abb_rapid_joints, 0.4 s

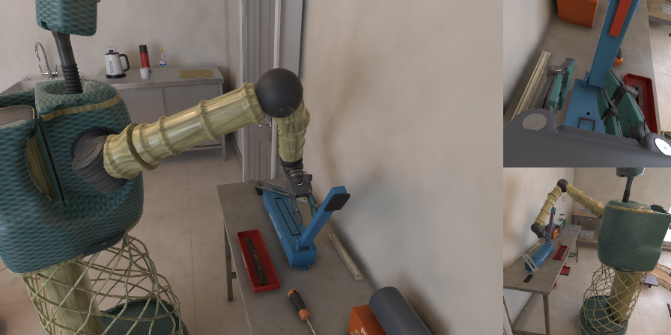R joints 123 33 28 110 -89 -92 -10, 650 -414 166, -19 -75 -64, -95 30 -7, 44. Torso joints 694. Base. Camera 15 -1159 884, 43 77 -47, 87 -49 0
MoveAbsJ [122.5,33.1,27.7,109.6,-88.9,-91.6,-10.0], vmax, fine, tool0;
g_MoveTo 44.3;
Set_torso [694.5];
Set_base [0.0,0.0,0.0];

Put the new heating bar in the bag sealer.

MoveAbsJ [116.1,32.1,27.2,96.4,-92.7,-86.6,-16.4], vmax, fine, tool0;
